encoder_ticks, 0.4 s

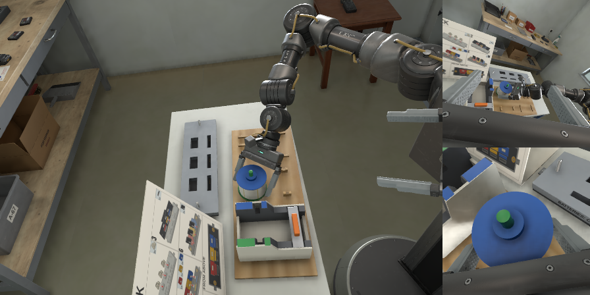R joints 75 82 -100 125 -22 -18 -95, 480 -377 907, 61 36 -70, 50 -86 0, 102. L joints 168 3 -114 144 -22 -40 25, 348 -91 1288, 59 -75 -29, -68 -66 31, 110. Torso joints 731. Camera 704 133 1738, -19 -63 -75, -90 42 -13
2900,2987,905,3470,1793,1844,967,102,3954,2086,752,3684,1797,1597,2331,110,731

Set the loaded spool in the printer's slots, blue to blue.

2899,2987,905,3470,1793,1844,967,78,3954,2086,752,3684,1797,1597,2331,110,731
